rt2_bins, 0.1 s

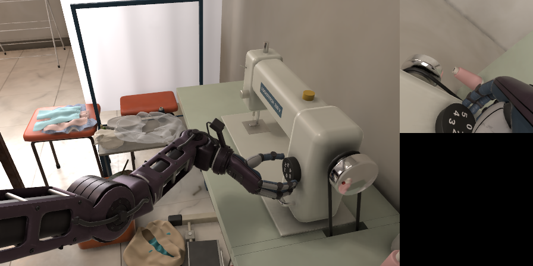R 634 -383 880, 71 -71 0, -68 -67 -30, 54, tips 13 7 105, 19 73 106, 3 73 106, -11 65 102, -23 68 92. Camera 120 -505 1337, 68 44 -59, 54 -84 -1

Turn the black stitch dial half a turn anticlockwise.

0 123 132 128 132 123 128 0 128 125 128 128 132 127 128 132 128 128 132 128 128 132 126
